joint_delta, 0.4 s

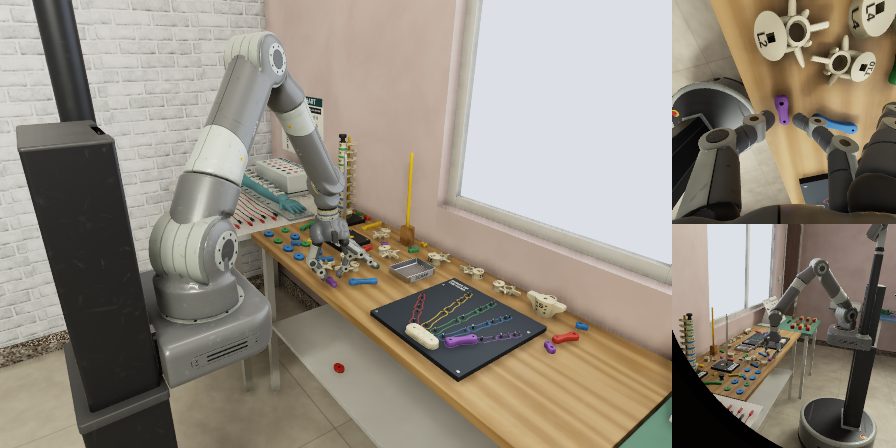R joints -38 36 -10 112 -3 35 33, 511 243 42, 6 -2 -100, 95 -30 6, 23, tips 0 -25 176, 30 124 157, 0 22 178, -30 124 157. Torso joints 709. Base. Camera -127 -684 644, 53 76 -37, 82 -58 0

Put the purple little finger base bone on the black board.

R503502503501503494498499t500500500i500500500m500500500r500500500 B500500500
